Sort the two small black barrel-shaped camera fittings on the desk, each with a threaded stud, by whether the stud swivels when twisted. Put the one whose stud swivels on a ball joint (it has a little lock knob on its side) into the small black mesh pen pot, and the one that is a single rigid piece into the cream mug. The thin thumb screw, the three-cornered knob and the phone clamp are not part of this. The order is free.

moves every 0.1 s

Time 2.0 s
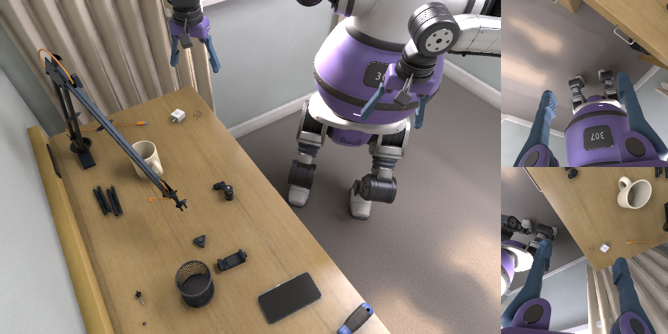C552 R461632436500600500403500523100e463586516 L576632385500600500403500523100e655583386

hold
R500502500 L500502500
R500509500e500509500 L500509500e500509500
R500517500e500518500 L500517500e500518500
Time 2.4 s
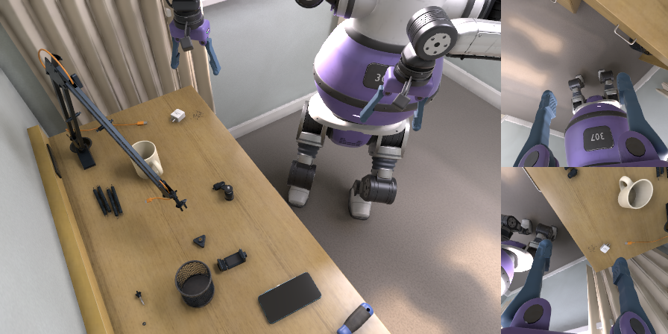C552 R461635436500600500403500523100e463587516 L576635385500600500403500523100e655585386

R500523500e500522500 L500523500e500522500
R500526500e500522500 L500526500e500523499
R500524500e500521500 L500524500e500522499
R500519500e500519500 L500519499e500519500
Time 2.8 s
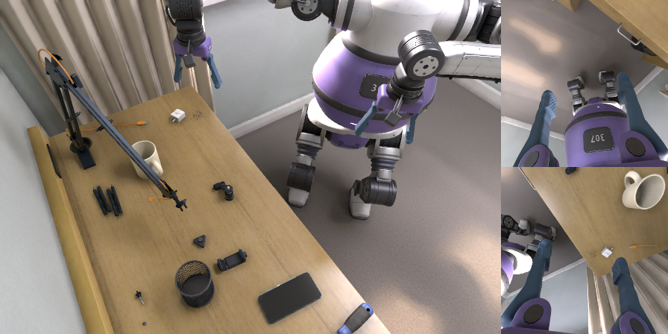C552 R461646436500600500403500523100e463597516 L576646385500600500403500523100e655595386

R500518500e500519500 L500518500e500518500
R500518500e500519500 L500518500e500519500
R500516500e500518500 L500516500e500518501
R500510500e501514500 L500509500e500513501
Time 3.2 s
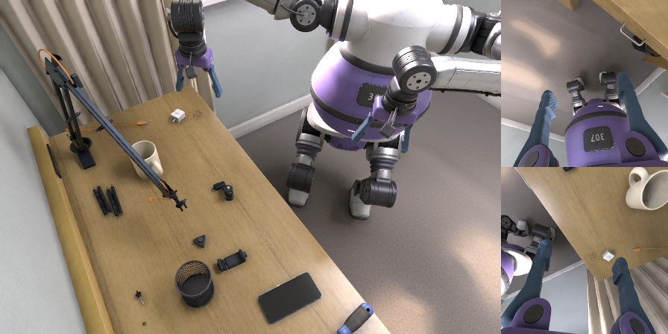C552 R461653436500600500403500523100e463605516 L576652385500600500403500523100e656603386

hold
hold
hold
hold
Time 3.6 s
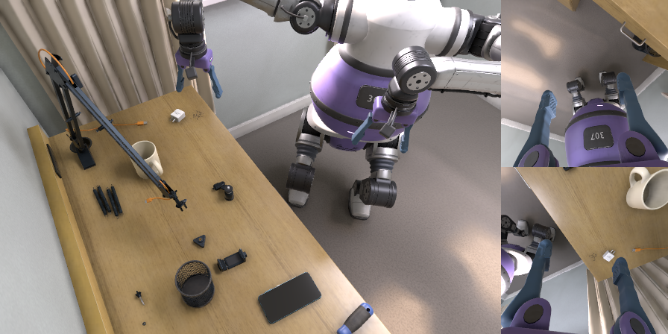C552 R461653436500600500403500523100e463607516 L576653385500600500403500523100e655605386

R500500500
R500501500
R498506498499502501500
R496515494498504503500e496513498
R494525488496505505500e493525494
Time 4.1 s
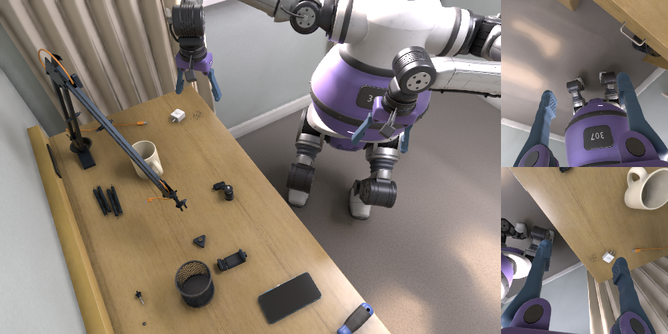C552 R460657435498600499403498526100e462609515 L576653385500600500403500523100e655605386

R494534482494507506500e493529494
R498539476492508507500e493534490
R504539468490507508500e494539486
R511538461487505509500e494540481
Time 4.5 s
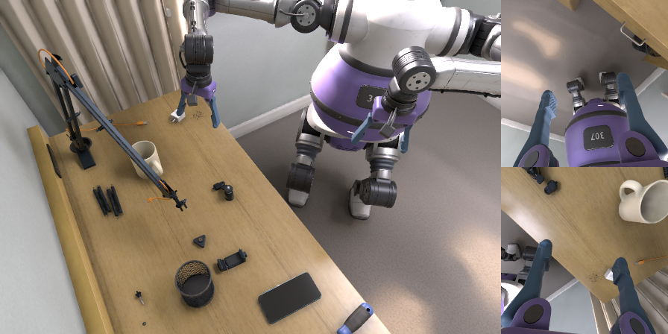C552 R459673424487598488407492537100e459625510 L576653385500600500403500523100e655605386

R519534456484504508500e498539478
R528526452482502506500e500535475
R534518452481500505500e502531474
R536510456482498503500e503526476
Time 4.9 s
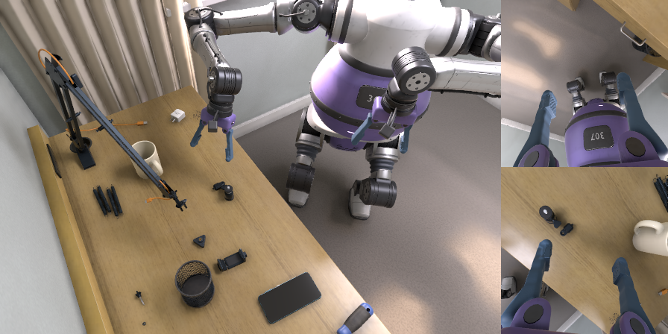C552 R470685404476590465410493542100e459642499 L576653385500600500403500523100e655605386

R535504463484497501500e504521479
R530500472487498501500e504515482
R521499482491498500500
R511499492495499500500
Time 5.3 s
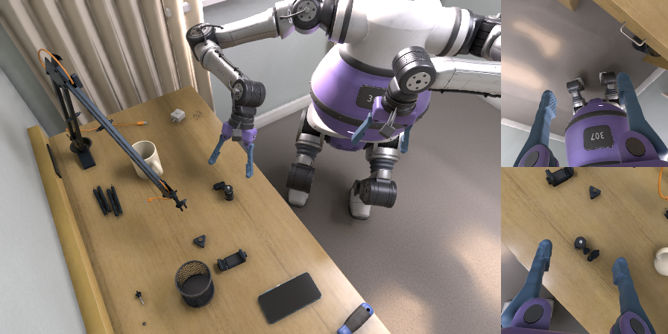C552 R483686391476582447408499540100e460649491 L576653385500600500403500523100e655605386

R503500498
hold
hold
R497510495500499500473
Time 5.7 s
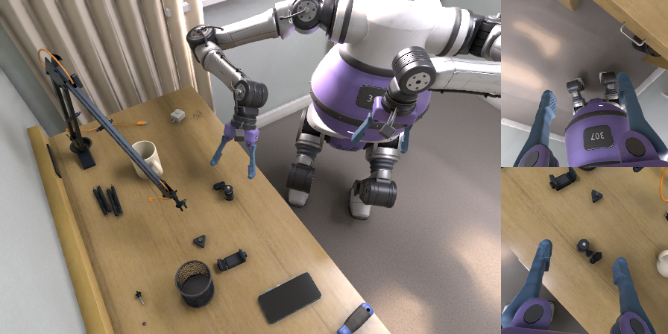C552 R484686390476581446408500540100e461650491 L576653385500600500403500523100e655605386

R495521489500499500460
R495524486500500500460
R495523487500500500470
R496518489500500500500
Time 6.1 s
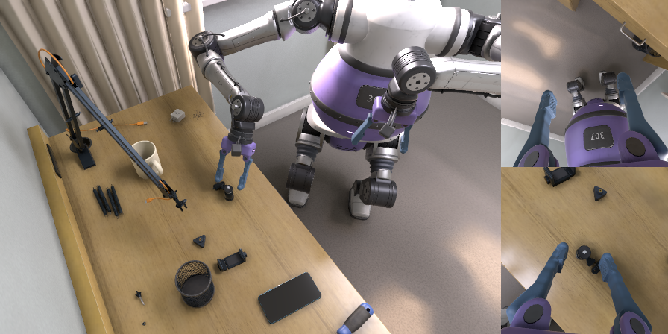C552 R482696385477581446408500539048e462655488 L576653385500600500403500523100e655605386

R497513492
R498506496
R500502499
R500500500
R500500500500500500460
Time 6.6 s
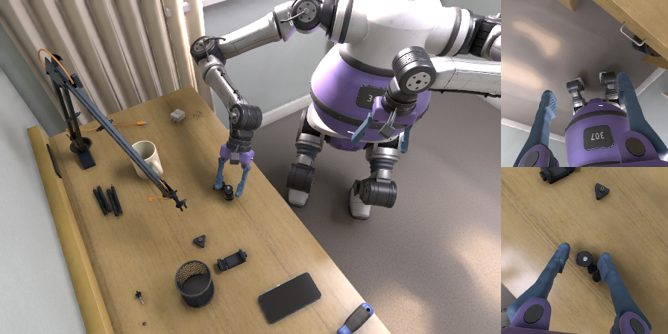C552 R481699382477581446408500540049e463657486 L576653385500600500403500523100e655605386

R500500500500500500460
R500500500500500500460
R500500500500500500460
hold
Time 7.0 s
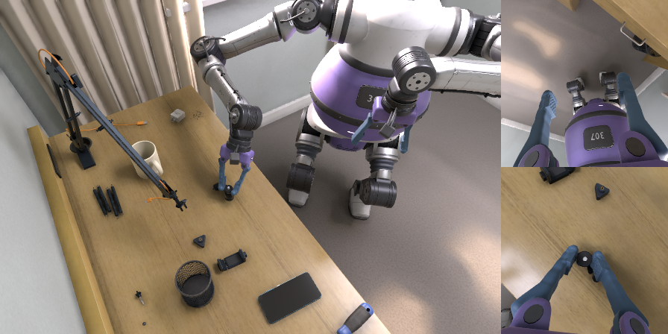C552 R481699382477581446408500540023e463657486 L576653385500600500403500523100e655605386

hold
hold
hold
R500489500
R499477497
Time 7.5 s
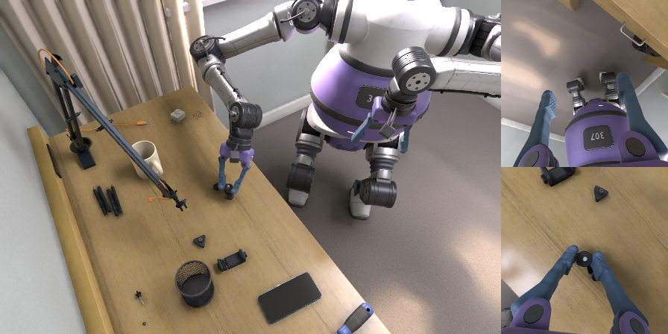C552 R481696382477581446408500540023e463656486 L576653385500600500403500523100e655605386

R496470484499500501500
R493471470497500501500
R490475459496500501500
R488479453496500502500e512504462
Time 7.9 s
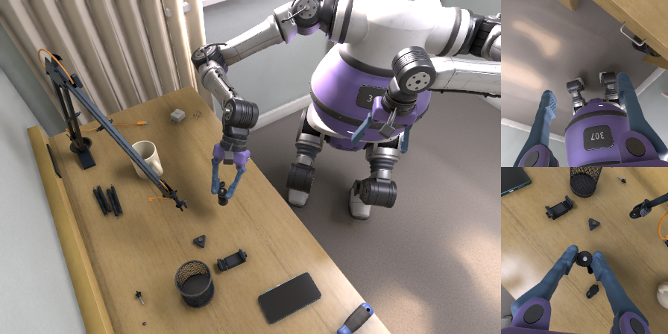C552 R478685370476579443408500539023e465657476 L576653385500600500403500523100e655605386

R488480450496500502500e513499460
R488480449495500502500
R488480450495500502500
R488481450495500503500
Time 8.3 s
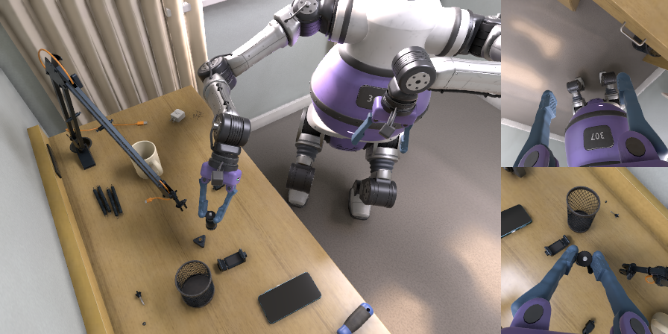C552 R472676348474575439408501539023e472656458 L576653385500600500403500523100e655605386

R487482450495500503500
R487485449495500502500
R487489449495500502500
R488494451495500502500
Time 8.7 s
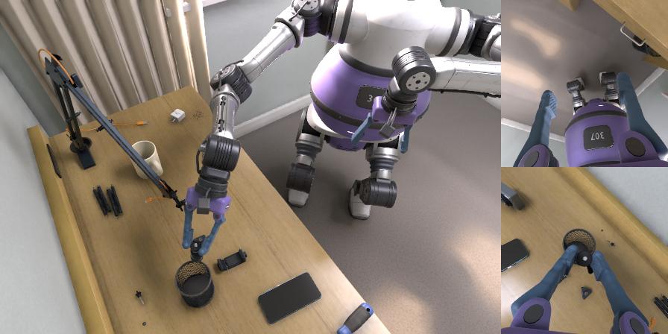C552 R465670323473570434408501539023e484650439 L576653385500600500403500523100e655605386

R491498462496501502500
R494501475497501502500
R496501487
R498501496499500501500
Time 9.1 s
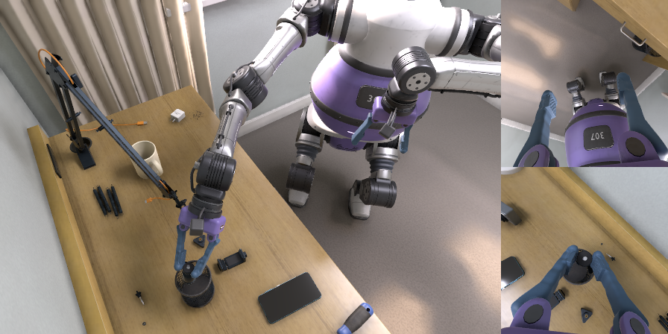C552 R463670313471568432408500539023e494644429 L576653385500600500403500523100e655605386

hold
R500500500
hold
hold
R500512499
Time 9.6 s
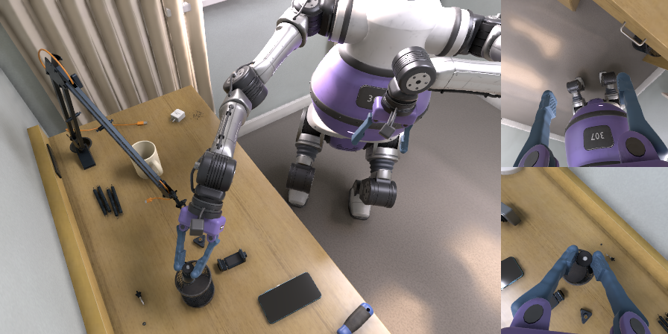C552 R463670313471567432408500539023e494644429 L576653385500600500403500523100e655605386

R499525499
R499531499
R500530500
R501523500
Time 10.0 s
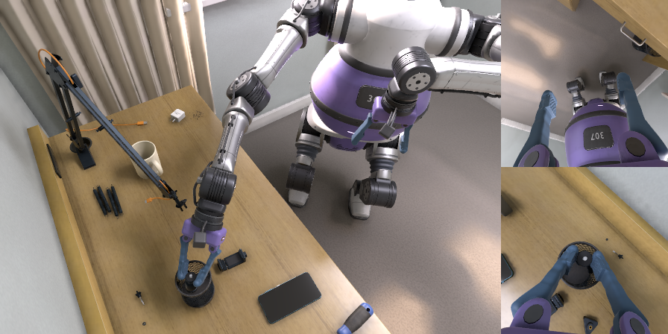C552 R463684313471567432408500539023e496649429 L576653385500600500403500523100e655605386

R500517500500500500510
R500508500500500500505
R500503500
hold
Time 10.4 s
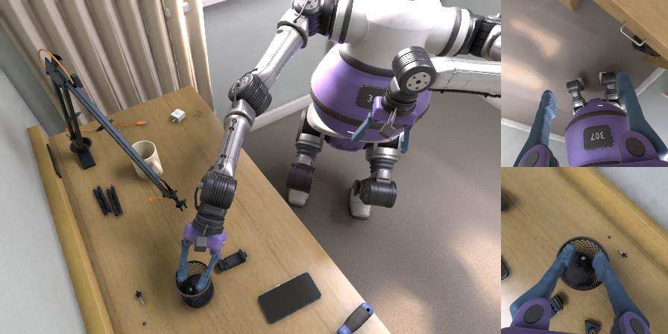C552 R463687313471567432408500539031e497650428 L576653385500600500403500523100e655605386

hold
hold
hold
hold
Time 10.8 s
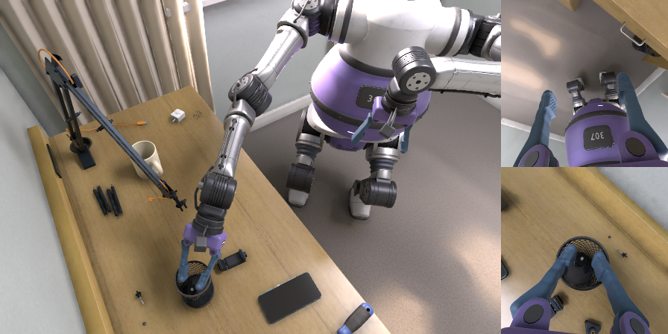C552 R463687313471567432408500539028e497650428 L576653385500600500403500523100e655605386

R500498500
R500488501
R501479503
R508480516501503498500e479502515
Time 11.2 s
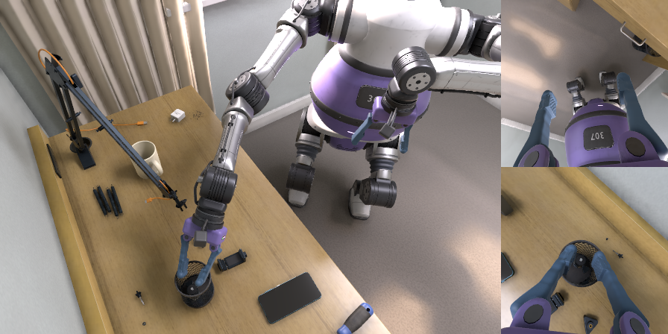C552 R463682313471567432408500539028e495650429 L576653385500600500403500523100e655605386

R515489531503507496504
R520501542505509495500
R522508547506510495506
R522511549506510495500
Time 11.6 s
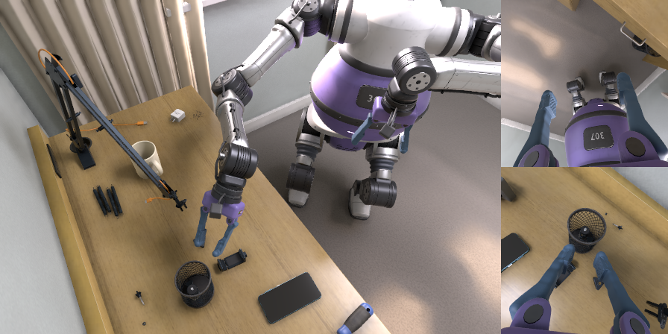C552 R473681333466574441415503552034e484656442 L576653385500600500403500523100e655605386

R521511550506511494500
R517511551506511494500e485509525
R513512553507511495504e484506526
R508512554507512495500
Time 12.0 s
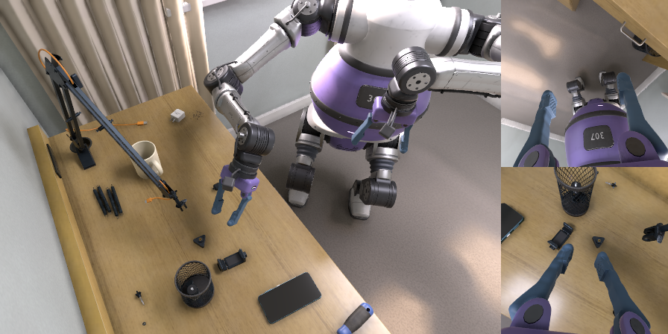C552 R480685356464581453425505566038e477661454 L576653385500600500403500523100e655605386

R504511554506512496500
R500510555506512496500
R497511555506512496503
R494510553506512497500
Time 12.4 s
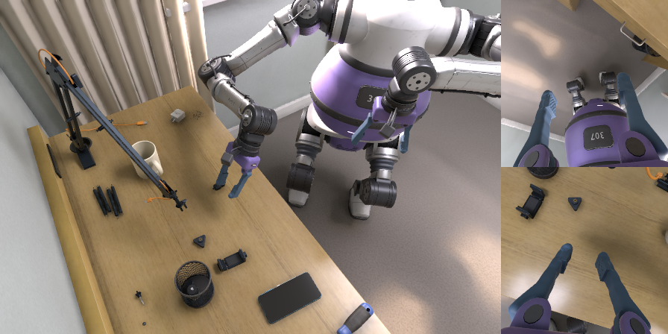C552 R480689380461585466438503579041e471663467 L576653385500600500403500523100e655605386

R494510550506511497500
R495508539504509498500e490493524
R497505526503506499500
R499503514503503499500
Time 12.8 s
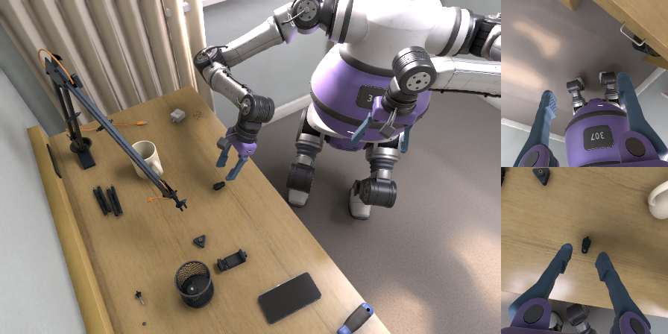C552 R479692395459588475448500585041e466661479 L576653385500600500403500523100e655605386

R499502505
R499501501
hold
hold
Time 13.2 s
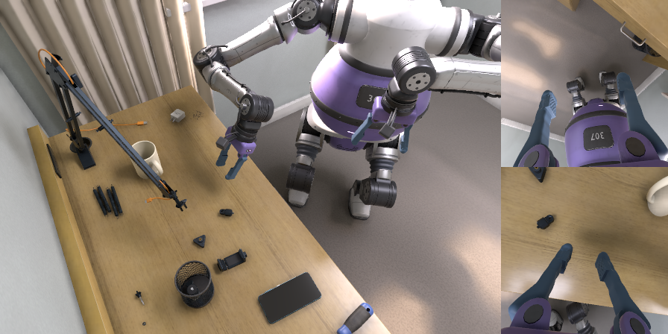C552 R478692396460588476448500585041e466661479 L576653385500600500403500523100e655605386

hold
hold
R501500496503493500500
R502500492507485500500
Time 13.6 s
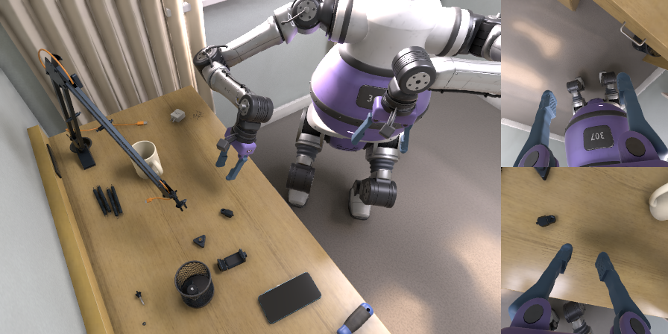C552 R479692394462589476442497581041e466661479 L576653385500600500403500523100e655605386

R503500487510478500500
R504500484513472500500
R505500483514469500500
R504500483514469500500
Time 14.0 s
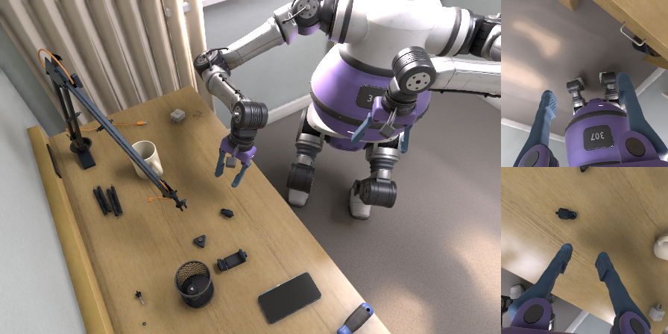C552 R480692388470593479416485553041e467659472 L576653385500600500403500523100e655605386

R504499483514469500500
R504499483514469500500
R504500484515469500500
R503500484514469500500
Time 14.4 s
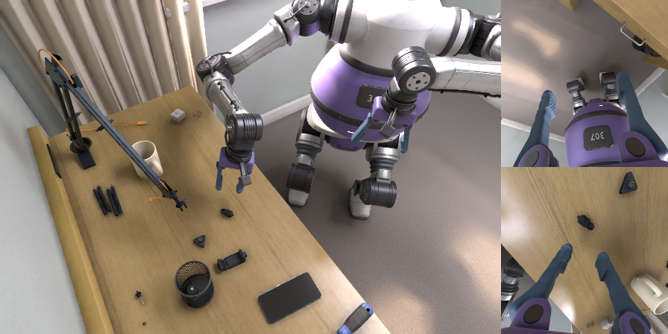C552 R482692380479597490402479498041e470657462 L576653385500600500403500523100e655605386

R503499484514469500500
R504499484514469500500
R504499483514468500500
R503500483514468500500
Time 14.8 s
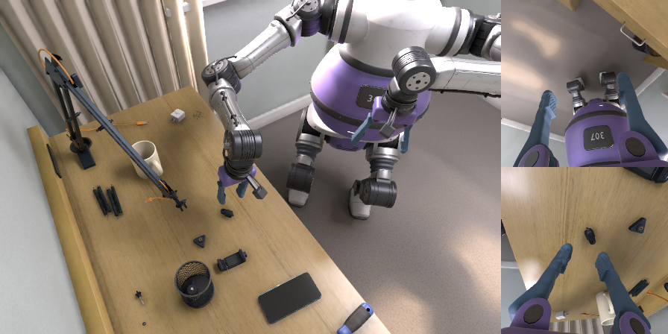C552 R483692373482598501413484454041e476653450 L576653385500600500403500523100e655605386

R503500484514469500500
R503499485513471500500
R502499488510477500500
R501499492507484501500
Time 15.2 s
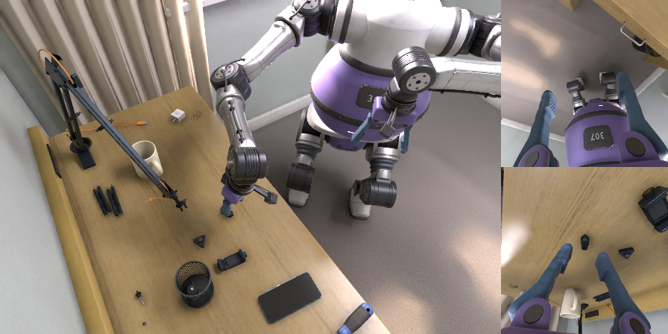C552 R484692367479597513442499418041e483648439 L576653385500600500403500523100e655605386

R500500496503491501500
R500500498
hold
hold
R499512502500496500500
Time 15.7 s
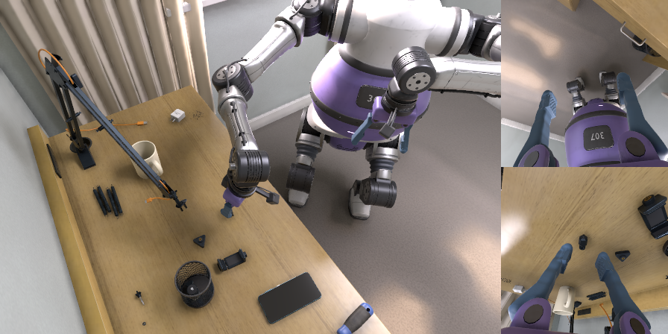C552 R484692366478597514447500415041e485647437 L576653385500600500403500523100e655605386

R496523504500492500500
R495528504500492500500
R495526504500493500500
R495521503500495500500
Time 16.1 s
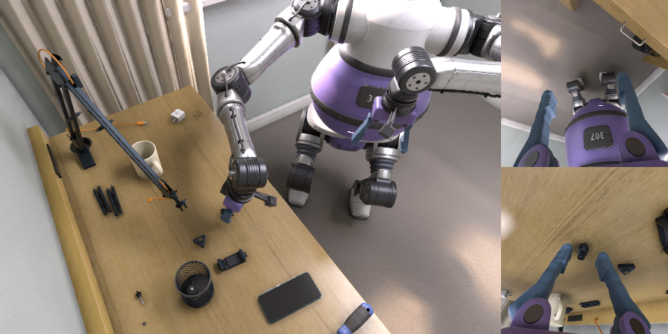C552 R482703367476597511457500410041e483652440 L576653385500600500403500523100e655605386

R496516502e497502504
R498508501500499500500e498499502
hold
hold
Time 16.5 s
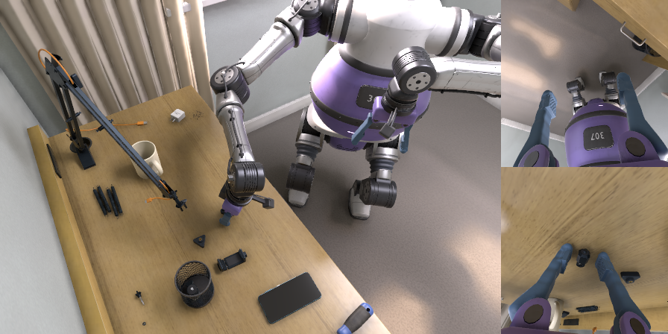C552 R481707368476597511459500409041e483653441 L576653385500600500403500523100e655605386

R500500500500500500460
hold
R500501500
hold
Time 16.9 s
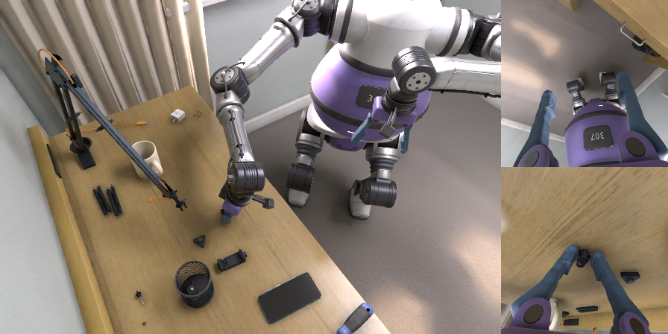C552 R481707368476597511459500409018e483653441 L576653385500600500403500523100e655605386

hold
hold
hold
hold
R499487500
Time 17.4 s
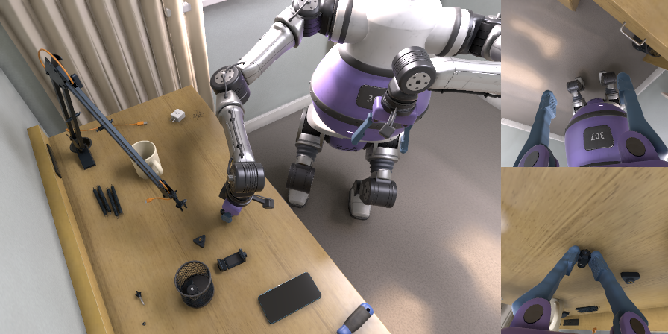C552 R481707368476597511459500409017e483653441 L576653385500600500403500523100e655605386

R496474502499502500500
R484470510497510499500
R470473519495517498500
R460477525494522498500
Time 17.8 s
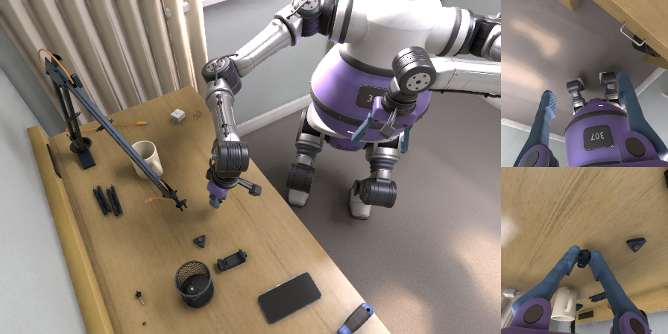C552 R474695372479597509447496416017e477649447 L576653385500600500403500523100e655605386

R456480527493525498500
R454481528493526498500
R453481528493527498500
R454482528492527498500
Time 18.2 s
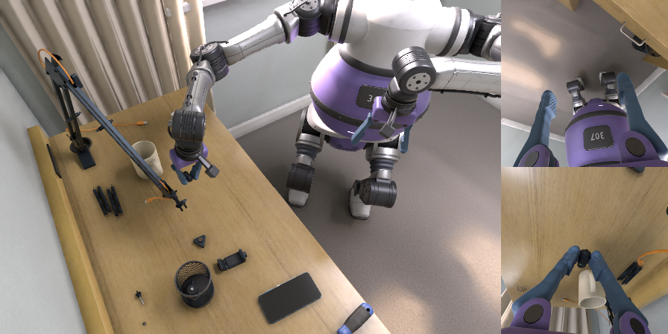C552 R451685387485599504415490449017e467646461 L576653385500600500403500523100e655605386

R453482529492526498500
R453483529493526498500
R452485528493526498500e490489526
R453491528493526498500e491489524
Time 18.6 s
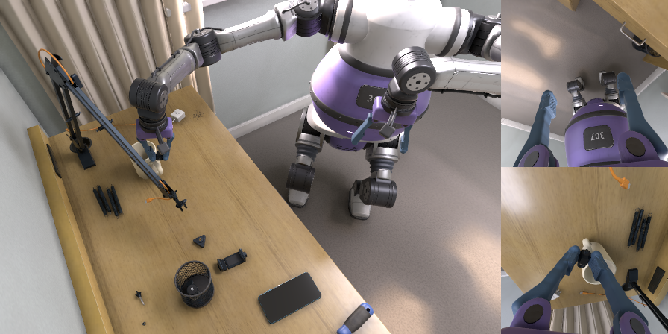C552 R433679398489599499402489483017e462642473 L576653385500600500403500523100e655605386

R455495528494525498500
R464499522495520498500 L500500500
R475501515497514499500
R487502507499507500500
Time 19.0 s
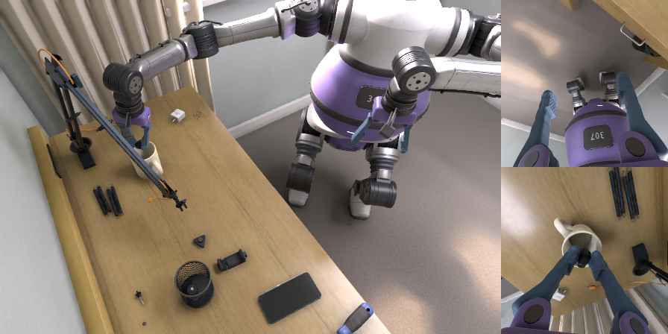C552 R416678408491599494402492516017e460640480 L576653385500600500403500523100e655605386

R496501502
R500500500500500500500
hold
R500500500
hold
R500502500
